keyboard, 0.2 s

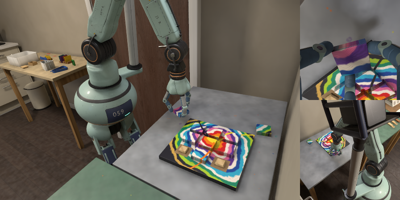R 77 451 717, 1 100 0, 95 -1 -30, 56, tips 0 -36 146, 31 18 147, -32 18 146. Base. Camera 525, -5 48 88, 99 11 0

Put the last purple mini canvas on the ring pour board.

> d15 r1 s41 e10 x15
